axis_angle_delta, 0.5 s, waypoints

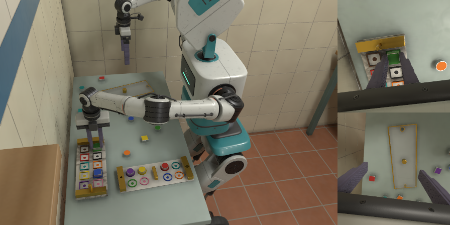R 373 -346 201, 0 0 -100, 0 100 0, 128. L 559 103 36, 0 0 -100, -100 3 0, 29. Base. Camera 515 1070 1014, -20 -74 -64, -97 23 5

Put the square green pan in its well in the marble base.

right position: 0.0 0.0 0.0
left position: 0.0 0.0 -0.3; rotation: 0.21 0.68 -0.71 0.7; gripper: 4.4
base: 0.0 0.0 0.0
